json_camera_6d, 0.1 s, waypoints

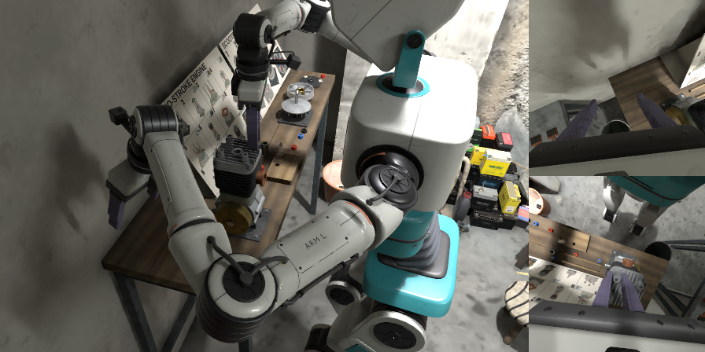R -25 -85 980, -1 76 64, -11 64 -76, 21. L -262 61 845, -36 54 76, 54 -54 64, 93. Base. Camera 824, 0 -76 -65
{"right": {"position": [-0.025, -0.085, 0.980], "rotation": [0.994, 0.077, -0.081, -0.112, 0.640, -0.760], "gripper": 0.021}, "left": {"position": [-0.262, 0.061, 0.845], "rotation": [-0.761, -0.641, 0.101, 0.543, -0.544, 0.640], "gripper": 0.093}, "base": [0.000, 0.000, 0.000]}

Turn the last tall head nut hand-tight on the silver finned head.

{"right": {"position": [-0.024, -0.085, 0.980], "rotation": [0.993, 0.080, -0.085, -0.117, 0.640, -0.759], "gripper": 0.000}, "left": {"position": [-0.261, 0.061, 0.845], "rotation": [-0.762, -0.640, 0.099, 0.540, -0.543, 0.643], "gripper": 0.093}, "base": [0.000, 0.000, -0.001]}
